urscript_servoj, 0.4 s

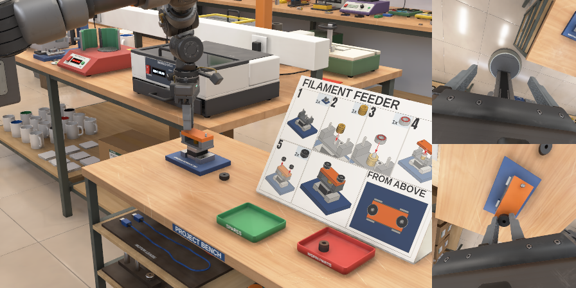R joints 104 22 -128 89 -57 13 -148, 573 -231 104, 0 0 -100, -82 -57 0, 23. L joints 127 18 -96 129 -71 31 -156, 373 104 333, 0 0 -100, 0 -100 0, 110. Torso joints 790. Base. Camera -421 -1260 596, 68 64 -36, 68 -73 -1
servoj([1.8144, 0.3814, -2.2422, 1.5554, -0.9948, 0.2315, -2.5774]) # right
rq_move(202) # right
servoj([2.2234, 0.3145, -1.6775, 2.2448, -1.2369, 0.5406, -2.7216]) # left
rq_move(0) # left
set_torso([0.790])
set_base([0.000, 0.000, 0.0000])

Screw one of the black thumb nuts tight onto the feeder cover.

servoj([1.7416, 0.4193, -2.0889, 1.5289, -1.1315, 0.1724, -1.7650]) # right
rq_move(255) # right
servoj([2.2236, 0.3158, -1.6771, 2.2467, -1.2366, 0.5405, -2.7208]) # left
